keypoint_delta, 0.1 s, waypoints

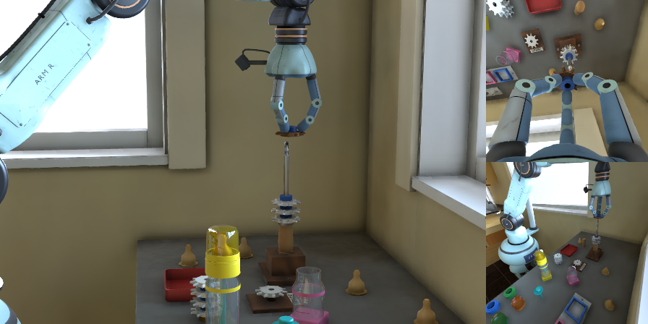R 88 178 1411, 0 100 1, 54 0 84, 23, tips 0 -18 147, 17 10 147, -19 11 147. Camera 1261, 0 18 98, 100 0 0

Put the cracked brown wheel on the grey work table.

R523497464509500510492501485t500510496i488493494m512493494
